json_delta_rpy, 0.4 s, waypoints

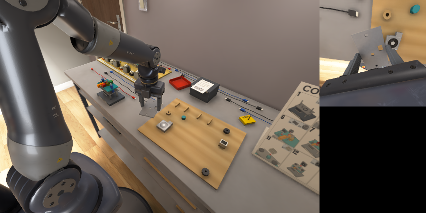R 458 12 101, 0 0 -100, 30 -95 0, 66. Base. Camera 99 -297 522, 60 44 -67, 59 -81 0

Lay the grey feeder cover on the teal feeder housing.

{"arm": {"position": {"x": 6.3, "y": 122.3, "z": 29.9}, "rotation": {"roll": 0.3, "pitch": 0.2, "yaw": 25.2}, "grip": 0.50}, "base": {"forward": 0.0, "left": -0.1, "turn_left": 0.0}}
